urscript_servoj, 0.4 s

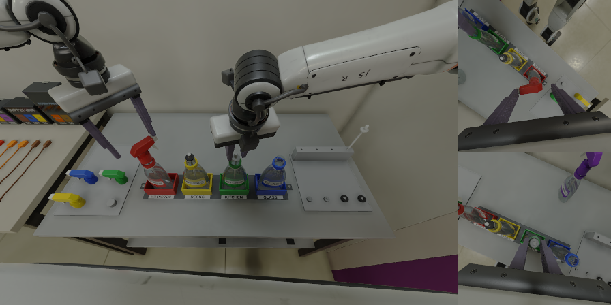R joints 110 16 -107 110 -91 68 -105, 430 1 954, 26 9 -96, 32 -95 0, 30. L joints 118 57 -110 112 -75 88 104, 416 264 1005, 0 0 -100, -79 62 0, 88. Torso joints 362. Base. Head 3 52. Camera 145 4 1324, 62 4 -79, 6 -100 0
servoj([1.9211, 0.2807, -1.8738, 1.9163, -1.5901, 1.1952, -1.8253]) # right
rq_move(196) # right
servoj([2.0626, 0.9915, -1.9226, 1.9526, -1.3010, 1.5333, 1.8171]) # left
rq_move(80) # left
set_torso([0.362])
set_base([0.000, 0.000, 0.0000])
set_head([0.0591, 0.9071])

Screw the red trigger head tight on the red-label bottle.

servoj([1.9212, 0.2798, -1.8735, 1.9152, -1.5893, 1.1957, -1.8260]) # right
servoj([2.1045, 0.9824, -1.9905, 1.9587, -1.2931, 1.4929, 2.5967]) # left
set_base([0.000, 0.000, 0.0001])
set_head([0.0573, 0.9066])
